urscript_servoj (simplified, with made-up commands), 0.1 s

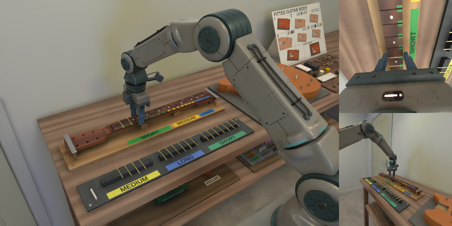R joints -11 49 2 76 -1 55 -78, 670 125 51, 1 0 -100, -100 0 -1, 46. Torso joints 546. Base. Camera -45 468 650, 67 -45 -59, -54 -84 3
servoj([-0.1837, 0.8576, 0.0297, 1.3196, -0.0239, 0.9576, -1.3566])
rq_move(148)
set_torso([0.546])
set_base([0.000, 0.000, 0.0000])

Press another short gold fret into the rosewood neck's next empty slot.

servoj([-0.1844, 0.8559, 0.0297, 1.3159, -0.0241, 0.9636, -1.3559])
rq_move(113)
set_base([0.000, 0.000, -0.0007])
